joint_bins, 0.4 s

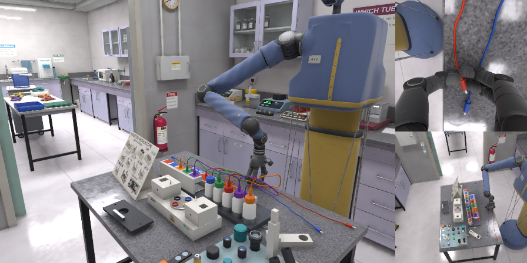R joints 48 46 -92 119 -73 -42 163, 435 -195 3, 0 0 -100, 99 -11 1, 4, tips 0 -13 158, 15 5 160, -15 22 159. Torso joints 918. Base. Camera 1669 499 690, -71 -65 -27, -68 74 -1

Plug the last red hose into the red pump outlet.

131 128 129 134 121 130 136 0 128 128 128 128 128 128 128 128 128 128 128 128 128
